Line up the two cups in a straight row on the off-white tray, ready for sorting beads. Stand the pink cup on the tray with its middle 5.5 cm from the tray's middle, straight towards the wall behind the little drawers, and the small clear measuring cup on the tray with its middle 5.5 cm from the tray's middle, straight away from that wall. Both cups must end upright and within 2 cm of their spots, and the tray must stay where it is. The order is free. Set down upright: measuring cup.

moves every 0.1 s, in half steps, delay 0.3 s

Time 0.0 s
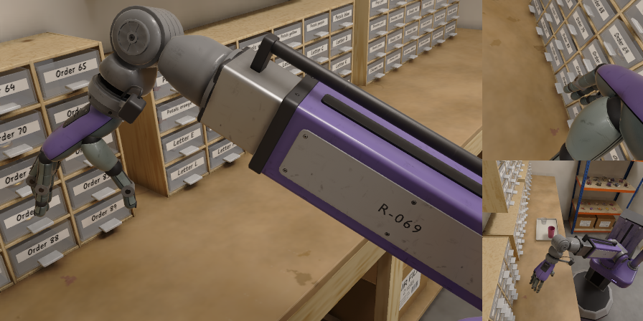C527 R446580386500600500400500495093t515490622i521603619m504605623r487605619l472601598e493542383

hold
R514490504t500504500i500497501m500496500r500496500l500498501
R534476509t500507500i500494502m500493500r500493500l500495503
R561462520500502500500t500504500i500498501m500499500r500495500l500496502
R580456534498504501500t500509501i500496501m500498500r500495500l500496502
R593458550498506501500t500501500i500499500m500498500r500499500l500501500
R594464561498508501500t500503500i500497501m500495500r500497500l500499501
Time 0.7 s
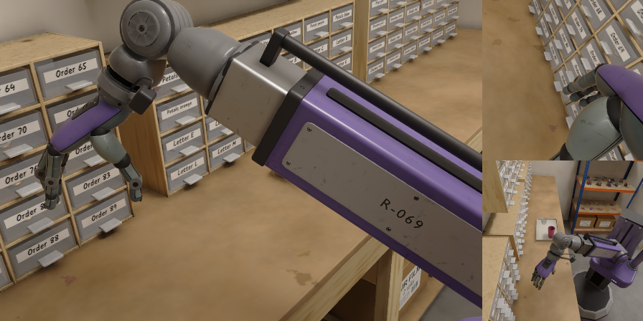C527 R450577387500600500400500495090t515495622i521600620m504600623r488600620l472598600e496540383

R592472569497508499500t500501499i500499500m500495500l500498501
R590478574497508499500m500496500r500498500
R588484580497510499500i500497501
R587488581498512501500t500510501i500495501m500497500
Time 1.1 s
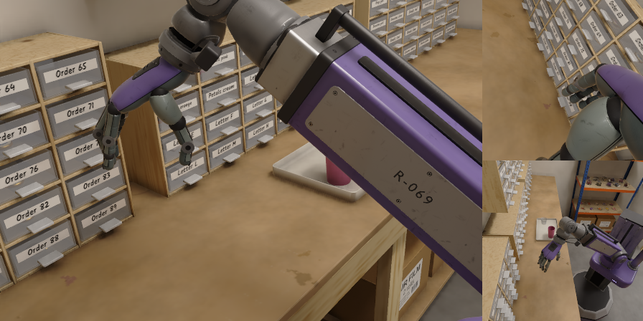C527 R468569397498600499400498500084t515499622i521597621m504598623r488597620l472597601e512535389

R581494583497514499500t501521500i500490502m500494500
R581498588497516499500t500499500i500499500m500501500
R580500589497516499500i500503499m500502500
R580502589496516502500
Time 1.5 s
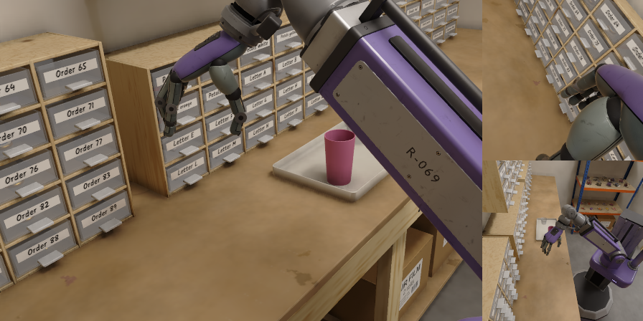C527 R486566413497600497400497507074t515505622i521593622m504594623r488596620l472594602e527532400

R577504592496518502500
R577506592496520502500t500498500
R575506593496522500500
R575508593496524500500
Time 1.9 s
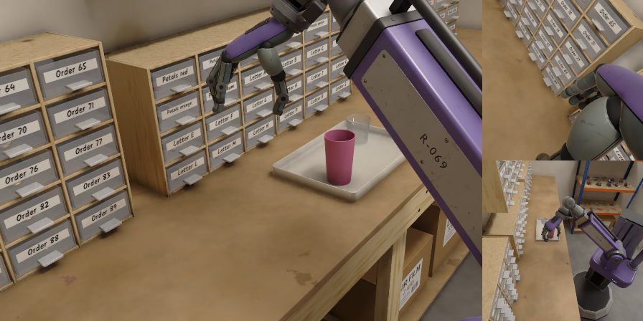C527 R502566430494600494402496518077t515502622i521594622m504594623r488596620l472594602e541533412

R574510594496524502500
R574512594496526502500
R573516593495526503500
R573516593495528503500
